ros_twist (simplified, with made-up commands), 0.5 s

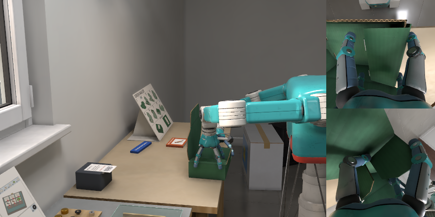R 448 -99 789, -1 71 -70, 1 70 71, 63, tips 0 -37 123, 77 0 120, 0 40 123, -94 0 110. L 458 91 820, -1 -11 -99, -69 72 -8, 126, tips 0 73 123, 73 0 124, 0 -72 123, -73 0 123. Base. Camera 280 1746 1410, 22 -95 -21, -98 -22 -1

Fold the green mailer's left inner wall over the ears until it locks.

right_twist: {linear: {x: 0.000, y: 0.000, z: 0.000}, angular: {x: 0.00, y: 0.00, z: 0.00}}
right_gripper: {position: 0.068}
right_thumb: {thumb_x: 0.000, thumb_y: 0.000, thumb_z: 0.000}
right_index: {index_x: 0.002, index_y: 0.000, index_z: -0.001}
right_middle: {middle_x: 0.000, middle_y: 0.000, middle_z: 0.000}
right_ring: {ring_x: 0.000, ring_y: 0.000, ring_z: 0.000}
left_twist: {linear: {x: 0.000, y: 0.002, z: 0.003}, angular: {x: -0.04, y: 0.01, z: 0.00}}
left_gripper: {position: 0.126}
left_thumb: {thumb_x: 0.000, thumb_y: 0.000, thumb_z: 0.000}
left_index: {index_x: -0.008, index_y: 0.000, index_z: -0.001}
left_middle: {middle_x: 0.000, middle_y: 0.009, middle_z: 0.000}
left_ring: {ring_x: 0.000, ring_y: 0.000, ring_z: 0.000}
cmd_vel: {linear: {x: 0.000, y: 0.000}, angular: {z: 0.000}}
